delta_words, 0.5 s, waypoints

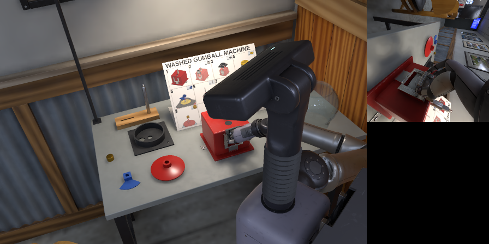R 106 858 972, -21 68 70, -96 1 -29, 25, tips 14 15 104, 13 67 105, 5 38 53, -9 36 47. Base. Camera 1715, -7 61 79, 99 11 0

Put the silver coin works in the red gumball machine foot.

R down 9 tipaway 0 close 14t501520496i501479496m500500500r500499500 B500500500
